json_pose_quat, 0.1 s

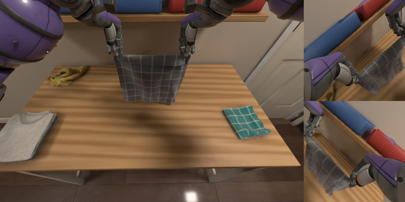R 543 -109 1096, 2 0 -100, 98 21 2, 0, tips 15 39 125, 21 53 126, 4 51 127, -13 47 122. L 542 116 1096, 2 0 -100, -98 20 -2, 0, tips 14 -42 124, 22 -52 126, 5 -48 124, -13 -47 122. Base. Head 0 52. Camera 159 0 1317, 62 0 -78, 0 -100 0
{"right": {"position": [0.543, -0.109, 1.096], "rotation": [0.007, 0.627, 0.779, 0.004], "gripper": 0.000, "thumb": [0.015, 0.039, 0.125], "index": [0.021, 0.053, 0.126], "middle": [0.004, 0.051, 0.127], "ring": [-0.013, 0.047, 0.122]}, "left": {"position": [0.542, 0.116, 1.096], "rotation": [0.006, -0.632, 0.775, -0.007], "gripper": 0.000, "thumb": [0.014, -0.042, 0.124], "index": [0.022, -0.052, 0.126], "middle": [0.005, -0.048, 0.124], "ring": [-0.013, -0.047, 0.122]}, "base": [0.000, 0.000, 0.000], "head": [0.001, 0.899]}

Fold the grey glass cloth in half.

{"right": {"position": [0.541, -0.110, 1.085], "rotation": [0.008, 0.627, 0.779, 0.005], "thumb": [0.018, 0.072, 0.110], "index": [0.019, 0.034, 0.117], "middle": [0.005, 0.038, 0.120]}, "left": {"position": [0.540, 0.117, 1.084], "thumb": [0.019, -0.070, 0.111], "index": [0.019, -0.032, 0.117], "middle": [0.005, -0.042, 0.121]}}
